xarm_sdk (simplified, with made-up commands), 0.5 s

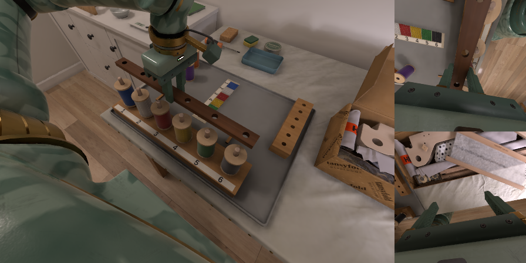R 537 -430 323, 0 0 -100, 0 -100 0, 110. L 400 263 182, -1 5 -100, -100 3 1, 31. Base. Head 36 57. Camera 195 42 462, 44 32 -84, 59 -80 0
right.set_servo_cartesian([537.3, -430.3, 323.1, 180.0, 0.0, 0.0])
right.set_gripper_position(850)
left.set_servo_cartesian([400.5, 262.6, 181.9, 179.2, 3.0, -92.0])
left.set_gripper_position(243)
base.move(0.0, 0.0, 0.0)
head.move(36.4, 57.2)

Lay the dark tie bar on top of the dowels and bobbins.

left.set_servo_cartesian([372.6, 261.2, 175.8, 179.2, 3.0, -91.5])
left.set_gripper_position(0)
